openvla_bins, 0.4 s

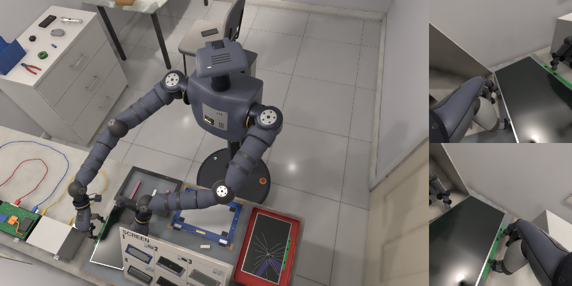R -518 385 1253, 31 54 79, -22 84 -49, 36, tips 12 12 124, 13 83 125, 6 43 75, -10 40 66, -20 35 60. L -348 412 1220, -22 45 86, 21 -84 50, 37, tips 11 -12 124, 13 -83 125, 6 -43 74, -10 -40 66, -20 -35 61. Base. Camera 1283, -8 -52 -85

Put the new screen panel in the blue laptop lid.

128 125 124 128 128 128 97 128 128 128 128 128 128 128 128 128 128 128 128 128 128 128 128 125 124 128 128 128 96 128 128 128 128 128 128 128 128 128 128 128 128 128 128 128 128 128 128
